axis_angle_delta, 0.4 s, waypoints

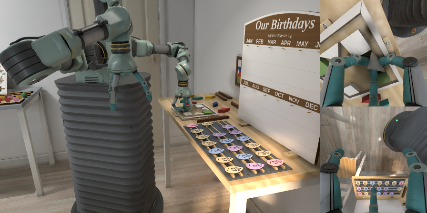R 276 -354 257, 0 0 -100, 0 100 0, 142, tips 0 -82 147, 71 41 147, -71 41 147. L 355 236 18, 0 0 -100, -87 -49 0, 24, tips 0 21 132, 17 -10 132, -17 -10 132. Base. Camera 605 -1030 468, -28 91 -31, 96 28 -4

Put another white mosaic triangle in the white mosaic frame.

right position: 0.0 0.0 0.0; rotation: -0.54 -0.82 0.21 0.1
left position: 0.0 0.1 -0.3; rotation: -0.71 -0.71 0.00 0.6; gripper: 2.2; thumb: 0.0 0.0 0.0; index: -0.1 0.0 0.0; middle: 0.1 0.0 0.0
base: 0.0 0.0 0.0
